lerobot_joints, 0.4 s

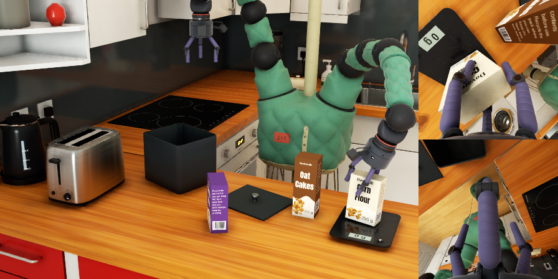R joints 1 -5 7 107 -21 72 5, 400 -290 395, 0 0 -100, 0 -100 0, 102. L joints 22 59 1 49 3 75 148, 652 352 124, -5 -41 -91, -16 -90 41, 58. Torso joints 363. Camera 2182 622 770, -85 -42 -32, -44 90 0
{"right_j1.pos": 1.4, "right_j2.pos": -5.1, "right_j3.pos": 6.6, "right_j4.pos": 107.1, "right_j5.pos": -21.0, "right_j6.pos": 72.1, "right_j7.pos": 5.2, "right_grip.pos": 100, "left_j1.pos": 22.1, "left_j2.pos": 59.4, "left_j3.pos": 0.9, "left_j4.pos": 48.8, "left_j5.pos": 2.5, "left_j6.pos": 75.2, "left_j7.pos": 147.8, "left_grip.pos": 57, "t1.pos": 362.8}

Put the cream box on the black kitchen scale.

{"right_j1.pos": 1.3, "right_j2.pos": -5.1, "right_j3.pos": 6.6, "right_j4.pos": 107.1, "right_j5.pos": -21.1, "right_j6.pos": 72.0, "right_j7.pos": 5.3, "right_grip.pos": 100, "left_j1.pos": 22.2, "left_j2.pos": 60.3, "left_j3.pos": 0.8, "left_j4.pos": 48.0, "left_j5.pos": 2.2, "left_j6.pos": 75.7, "left_j7.pos": 147.7, "left_grip.pos": 76, "t1.pos": 362.8}
